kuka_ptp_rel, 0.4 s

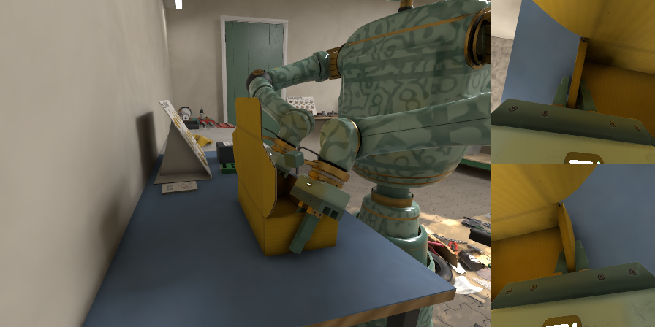R joints 86 15 -112 100 70 -93 140, 497 -57 25, 50 -11 -86, -22 -98 0, 9. L joints 73 39 -93 100 58 -77 82, 551 179 21, 50 1 -86, -22 -97 -14, 18. Torso joints 316. Base. Camera 793 490 278, -41 -87 -27, -90 43 -1

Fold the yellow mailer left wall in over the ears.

R: GRIP(0.2)
L: PTP_REL {A1 0.15, A2 -1.33, A3 -0.93, A4 -0.07, A5 -0.97, A6 -4.79, A7 1.84}
L: GRIP(24.3)
